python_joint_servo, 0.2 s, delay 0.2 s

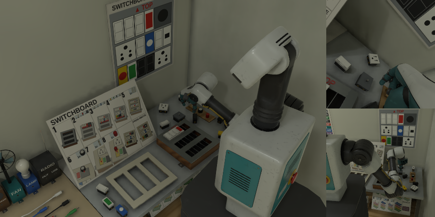R joints 12 27 108 12 -83 14, 482 -391 103, -3 -11 -99, 98 -19 -1, 35, tips 15 12 124, 15 81 126, 6 43 74, -10 40 66, -21 38 59. Torso joints 368. Base. Camera -187 604 1051, 50 -60 -63, -77 -64 0
arm.servo_j([0.206, 0.466, 1.885, 0.217, -1.452, 0.252])
arm.gripper.move(0.035)
arm.move_thumb(0.015, 0.012, 0.124)
arm.move_index(0.015, 0.081, 0.126)
arm.move_middle(0.006, 0.043, 0.074)
arm.move_ring(-0.010, 0.040, 0.066)
arm.move_little(-0.021, 0.038, 0.059)
torso.move(0.368)
base.move(0.000, 0.000, 0.000)

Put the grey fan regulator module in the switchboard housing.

arm.servo_j([0.319, 0.418, 1.631, 0.323, -1.285, 0.150])
arm.gripper.move(0.034)
